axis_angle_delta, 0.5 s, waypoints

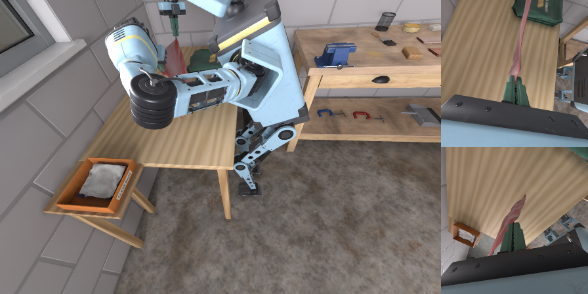R 413 -143 1155, 4 23 -97, -71 -67 -19, 1. L 414 117 1116, 1 -57 -82, -100 -1 0, 2. Base. Camera 55 823 1481, 13 -62 -77, -99 -11 -8

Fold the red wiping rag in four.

right position: -2.2 0.5 -2.5; rotation: 0.08 0.61 -0.79 7.1; gripper: 0.0
left position: -2.2 0.9 1.0; rotation: 0.99 0.01 -0.15 6.7; gripper: 0.0
base: 0.0 0.0 0.0
